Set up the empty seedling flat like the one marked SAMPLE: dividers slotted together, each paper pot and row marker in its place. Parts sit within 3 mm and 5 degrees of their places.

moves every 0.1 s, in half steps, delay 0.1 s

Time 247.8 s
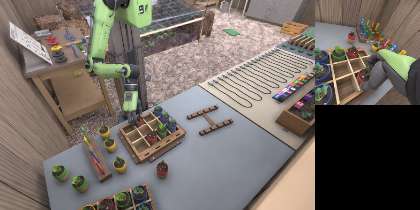C543 R473644379518598496476500403062t515508624i524585625m506586626r490542559e411612448

R501452503500512500500r500499505
R485456478500510509500r500499504
R462468448500510521500
R442486423504512530500
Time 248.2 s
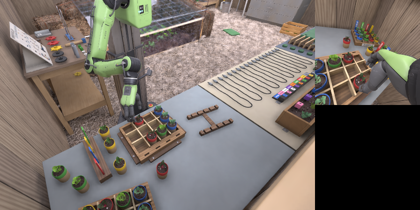C543 R471634376514599494468499405068t515505624i524588625m506589626r490541565e412610443

R428500411508516532500
R422508408510518528500
R423512415511520522500
R435514431509518516500
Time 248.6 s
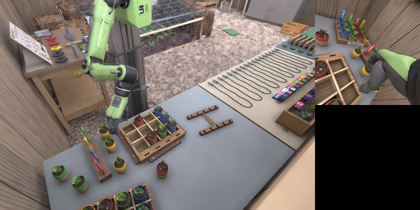C543 R455635357492600501457497410068t515505624i524588625m506589626r490541566e415604431

R448514449508514511500
R462514468506510506500
R475512482505508503500
R488508493
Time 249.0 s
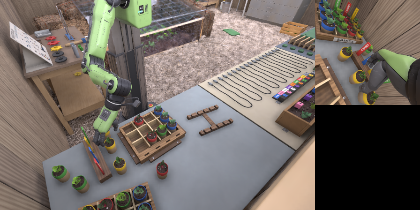C543 R445638347486599508448500414068t515505624i524588625m506589626r490541566e419599424

hold
hold
hold
hold
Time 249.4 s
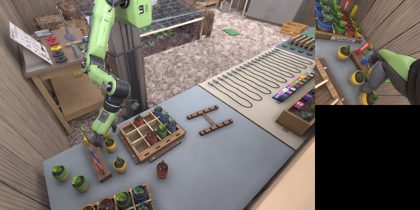C543 R444639347485599509447500415068t515505624i524588625m506589626r490541566e419599423

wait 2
R500510500500496500500t500505500i500495500m500495500
R501522503500492500500
R501536503500488500500t500505500i500495500m500495499
R502542501500484500500t500503500i500499500
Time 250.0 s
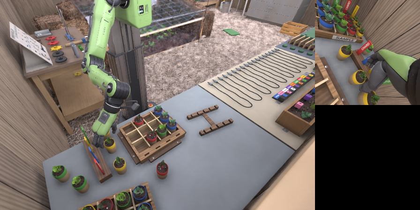C543 R444641347485598509450500413061t515508624i524584625m506585626r490541566e419599424

R502538501500486500500t500511500i500495500m500494499r500500498
R500528500500490500500t500502500i500498500m500499500r500500501
R500514500500494500500t500509500i500495500m500495500r500500499
R502506501t500496500i500502500m500502501r500500501
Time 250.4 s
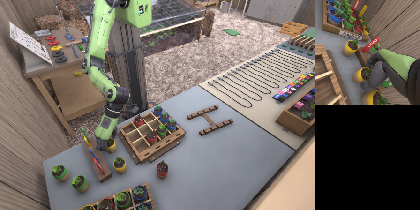C543 R444649347484598507459500409049t515516624i524580625m506580625r490541565e418601427

hold
Rm500503500
Rt500505500i500495500m500495500
Rt500505500i500495500
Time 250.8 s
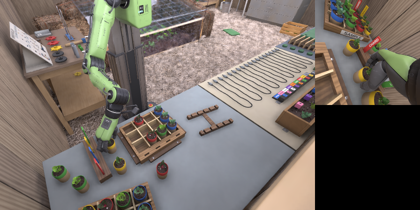C543 R444650347484598507460500408054t515513624i524582625m506582626r490540566e418602427

Rt500505500i500495500m500495500
Rt500504500i500495500m500495500
Rt500504500i500495500m500494500
Rt500499500i500495500m500498500
